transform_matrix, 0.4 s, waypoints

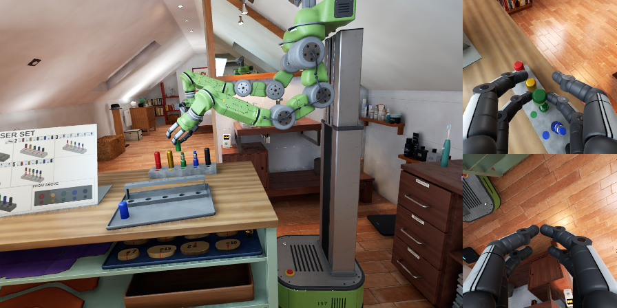R 646 -198 175, -1 -11 -99, 94 -33 3, 0, tips 18 -8 146, 18 8 147, -18 20 147, -18 -20 147. L 638 197 163, 67 -33 -67, -45 -90 -1, 33, tips 18 25 147, 18 -25 146, -18 -18 148, -18 18 148. Base. Camera 284 1288 369, 10 -96 -25, -99 -9 -7
right matrix: 0.336 0.942 -0.007 0.646 0.936 -0.335 -0.106 -0.198 -0.102 0.029 -0.994 0.175; gripper: 0.000; thumb: 0.018 -0.008 0.146; index: 0.018 0.008 0.147; middle: -0.018 0.020 0.147; ring: -0.018 -0.020 0.147
left matrix: 0.593 -0.445 0.671 0.638 -0.303 -0.895 -0.327 0.197 0.746 -0.009 -0.666 0.163; gripper: 0.033; thumb: 0.018 0.025 0.147; index: 0.018 -0.025 0.146; middle: -0.018 -0.018 0.148; ring: -0.018 0.018 0.148
base: 0.000 0.000 0.000

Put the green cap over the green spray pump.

right matrix: 0.336 0.942 -0.007 0.645 0.936 -0.335 -0.106 -0.198 -0.102 0.029 -0.994 0.175; middle: -0.018 0.020 0.148
left matrix: 0.593 -0.445 0.671 0.624 -0.303 -0.895 -0.327 0.192 0.746 -0.009 -0.666 0.158; index: 0.018 -0.025 0.147; middle: -0.018 -0.009 0.145; ring: -0.018 0.008 0.145
